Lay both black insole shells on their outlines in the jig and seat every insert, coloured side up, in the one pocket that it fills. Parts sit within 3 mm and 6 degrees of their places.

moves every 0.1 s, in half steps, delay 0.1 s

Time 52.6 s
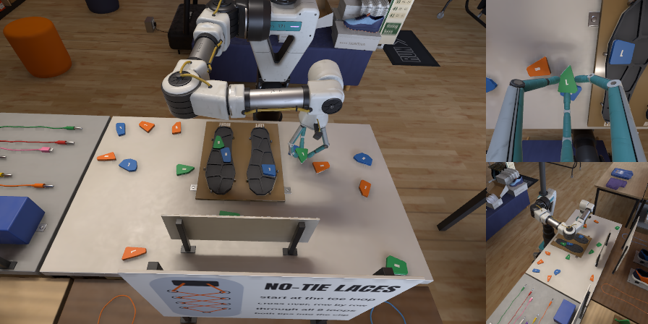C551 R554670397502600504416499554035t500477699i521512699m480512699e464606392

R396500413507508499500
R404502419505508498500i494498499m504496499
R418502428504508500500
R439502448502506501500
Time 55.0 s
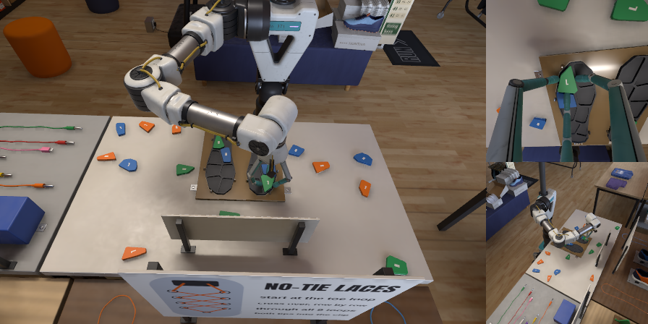C551 R525675373504600509420497560039t500474699i524514700m479513699e441609401

R501496503m498502500
R501490503496500503500
R504482505491500504500t500498500i501501500m496503500
R516476504487502504500t500497500i502501500m496502500
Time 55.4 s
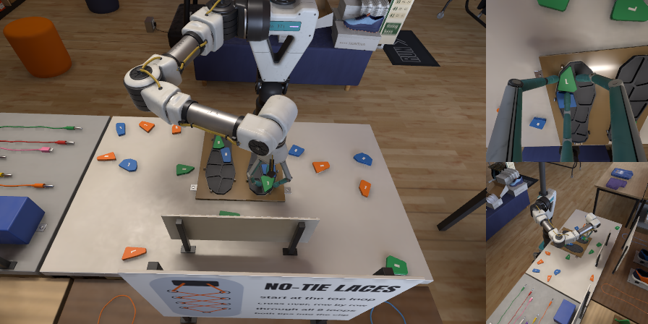C551 R525674373503600509420497560042t500473699i525514700m477514699e441609401

R533476506487504504500t500497500m497501500
R563482503489506503500t500498500i501501500
R593492503494506504500
R621498501496508503500
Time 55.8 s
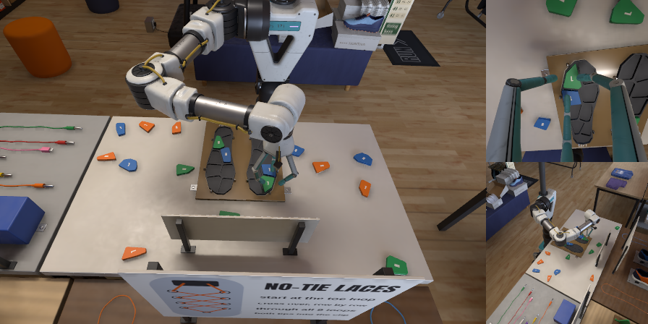C551 R530671373501600501421500561048t500470699i527515700m473516699e445606399

R639498501497510501500
R648498502498510499500
R649498502498510499500
R649498502500510500500
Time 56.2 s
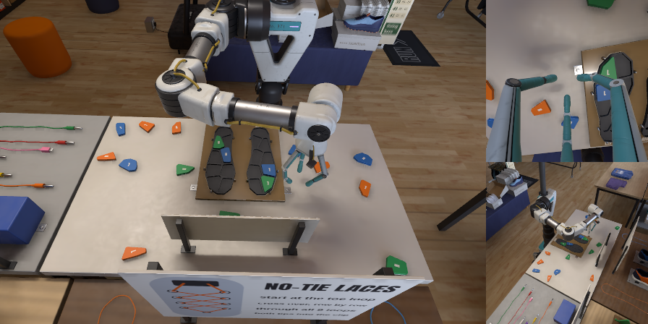C551 R553671372500600500425500566049t500470699i527515700m473516699e467605392

R649498502498510499500
R649498502499510497500
R647502503499510497500
R636508502498510499500
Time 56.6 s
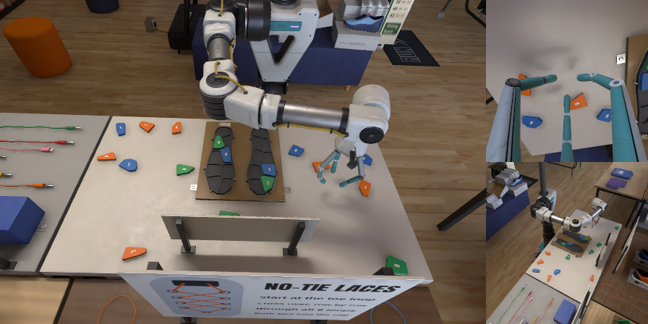C551 R580671372499600500429499570049t500470699i527515700m473516699e493605390

R620514503498510499500
R589516503498508499500
R559514503498506499500
R530508502
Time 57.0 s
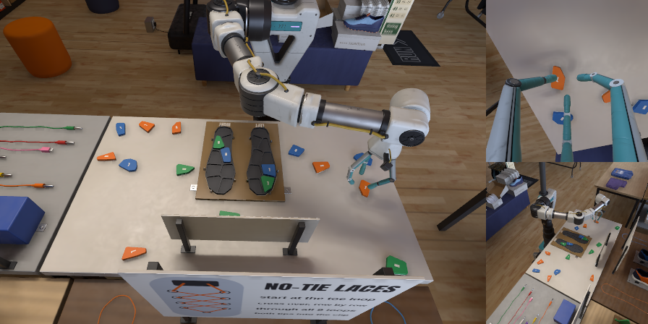C551 R601673373499600501433499574049t500470699i527515700m473516699e515605394

hold
R502500501
hold
hold
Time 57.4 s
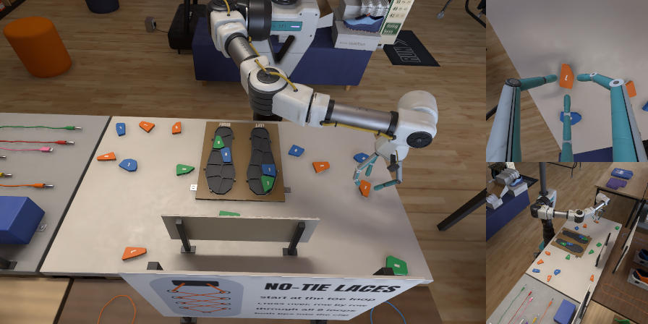C551 R605674372499600500434499575049t500470699i527515700m473516699e519605395

hold
hold
R499498502
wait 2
R499504502
R497510501
R497520501
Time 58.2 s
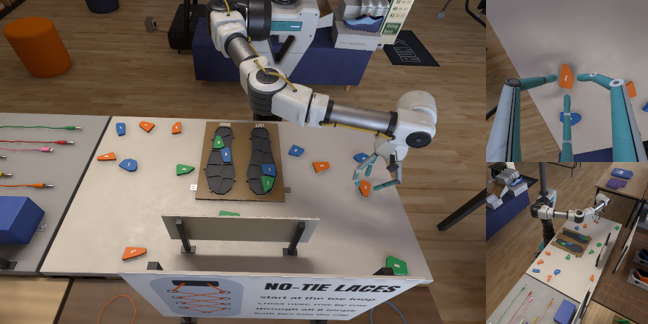C551 R605675372500600500434500575049t500470699i527515700m473516699e519605395

R499524502
R501520503
R501512503t500502500i497499500m502499500
Rt500504500i495497500m503498500
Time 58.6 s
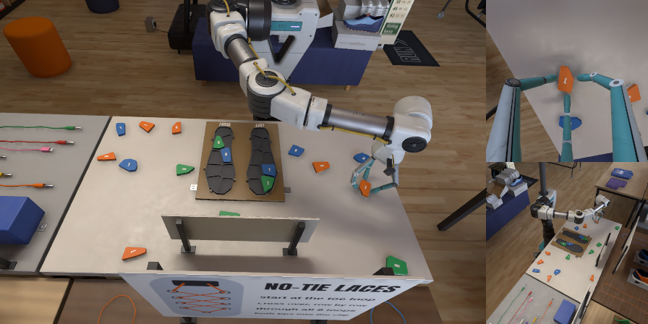C551 R605679372500600500434500575049t500470699i527515700m473516699e519607395

Rt500504500m503498500
Rt500504500i496497500m503498500
Rt500504500i495497500m503498500
Rt500504500m503498500
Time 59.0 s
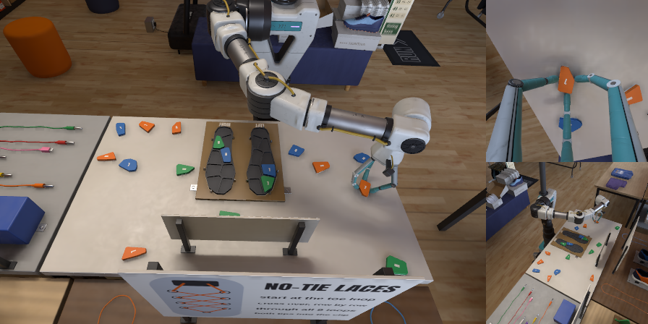C551 R605679372500600500434500575039t500474699i521512700m477513699e519608395

Rt500499500i500500499m504498500
Rt500504499i494496498m504498499
R501496503
R501482503t500505499m503498499
R499466502
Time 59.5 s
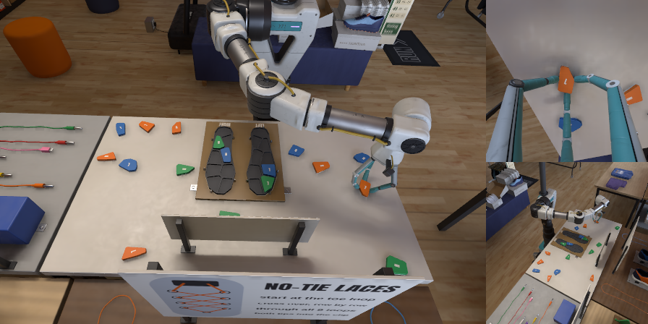C551 R605679372500600500434500575036t500475699i520512700m479513699e519608395

R488454501498498499500
R472452501498492499500m504498499
R441466501500486500500
R413482503502478501500
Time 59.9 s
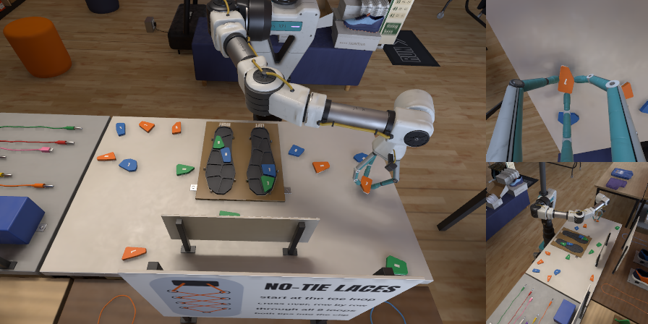C551 R603673372500600499433501574036t500475699i520512700m479512699e516604394

R386494500502476501500
R369496500500474500500
R360498502500472500500
R357498503499472497500i495495499
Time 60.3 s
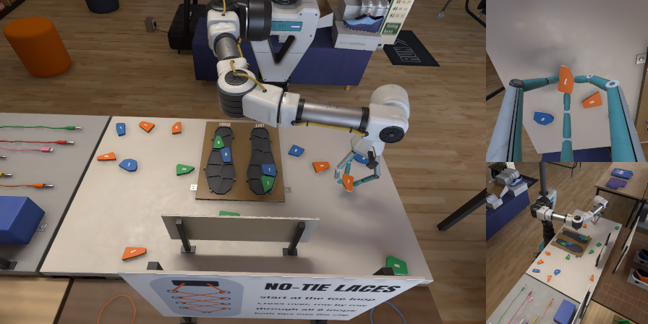C551 R585671372500600499423501564036t500475699i520512700m479512699e497604390

R357498503497472496500
R357498503496472495500
R359498504494472495500
R359498504493472492500
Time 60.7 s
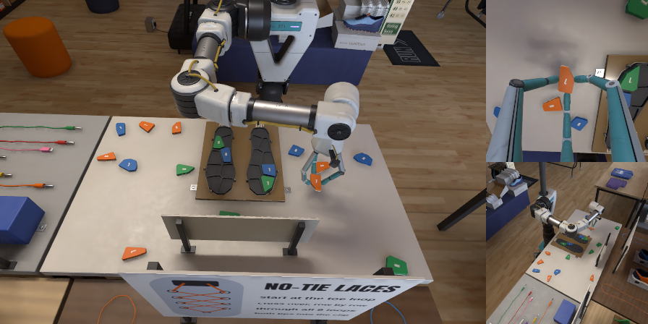C551 R559671372503600497413504550036t500475699i520512700m479512699e469605391

R359500504493472492500
R359500504492474494500
R372502504493474496500
R389502502494476499500
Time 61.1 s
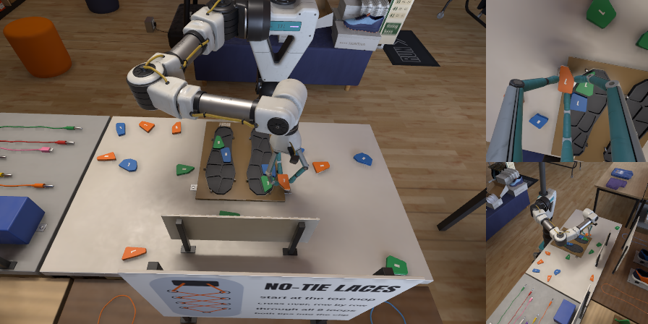C551 R533671372510599493406511533036t500475699i520512700m479513699e441606401

R419504501497480501500
R447504502499486502500
R474502502
R493500501499496502500
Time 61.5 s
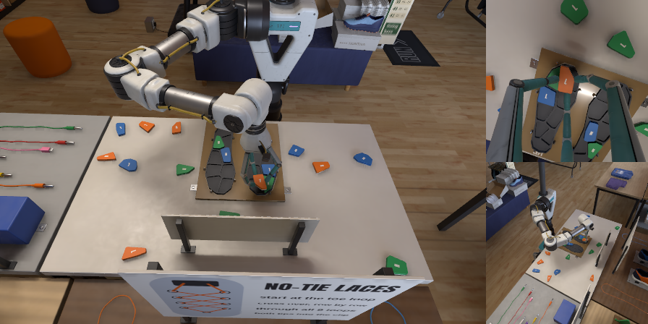C551 R516672372512599491403513521036t500475699i520512700m479513699e426607411

hold
R502498501
hold
hold
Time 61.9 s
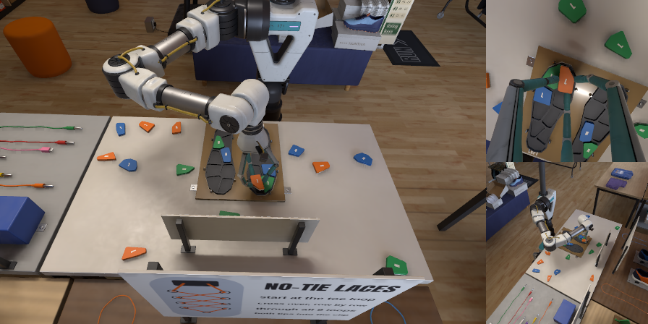C551 R515672372511599491403513519036t500475699i520512700m479513699e426607412

R501502503500502500500
R500508500
R499512502500502500500
R499512502
hold
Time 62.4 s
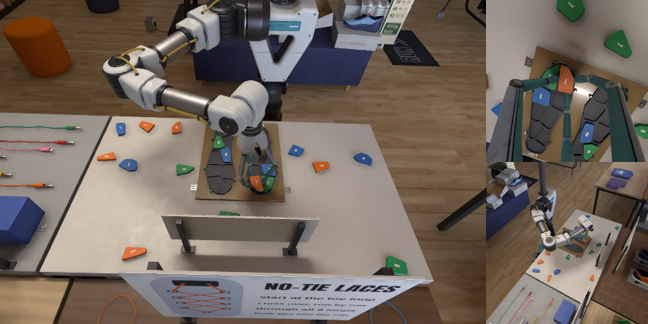C551 R514673372511599491403513520036t500475699i520512700m479513699e425608412

R500502504
Ri495495498m502498499
R497498505t500503499i496496498
Rt500501500i499499500m501500500
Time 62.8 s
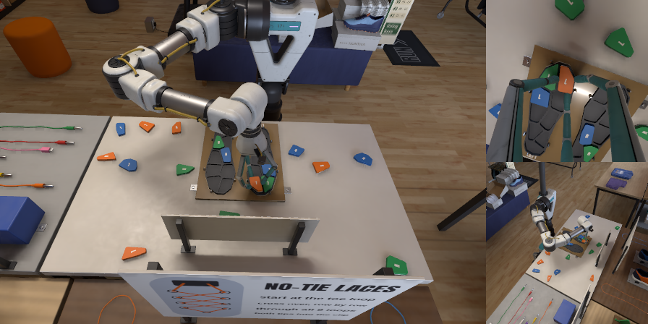C551 R514675372511599491403513520036t500475699i521512700m479512699e425608413

Rt500499500i501500500m500501500
Rt500499500i501501500m499501500
Rt500498500i502501500m498502500
Rt500498500i502502500m497502500
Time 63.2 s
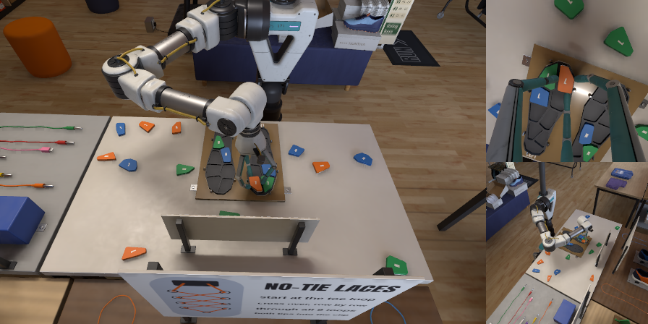C551 R514674372511599491403513520039t500473700i522512700m478513699e424608413

Rm499501500
Ri503502500m499500500
hold
R504490502504500505500i501500500
R504482502509502509500t500498500i501501500m498501501
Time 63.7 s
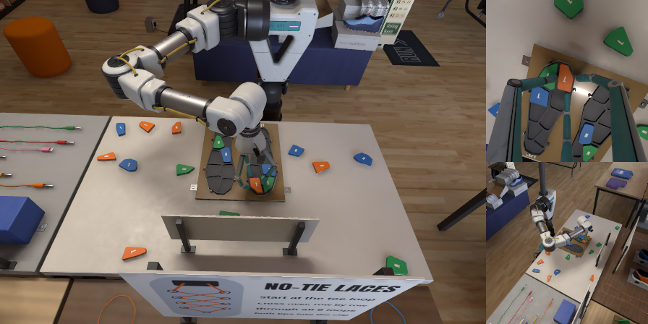C551 R514675372511599491403513520045t500471700i525515700m476514699e424608413

R495476502510506512500
R479478505509512514500m499501500
R451484513510522512500
R424490522509532509500e457486536
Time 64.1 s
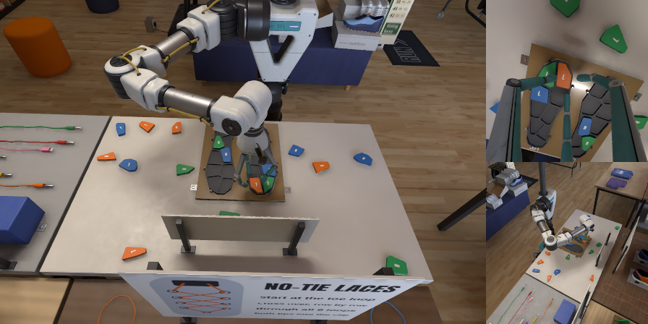C551 R512672373505600496403506524048t500469700i526515700m474515700e427606411

R397496526506540505500
R381498531503544504500i500500499
R372498535501544503500
R372498535499544502500
